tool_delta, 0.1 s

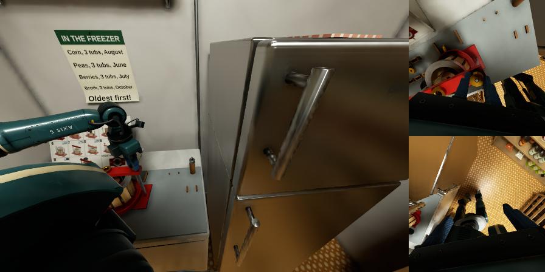R 288 72 22, -1 100 0, 77 1 -63, 110. L -266 374 365, 0 100 0, 83 0 -55, 28. Base. Head 34 34. Camera 588, 0 55 83, 100 0 0

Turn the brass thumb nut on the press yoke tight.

R500500500 L500500500500500500515 B500500500 E499500
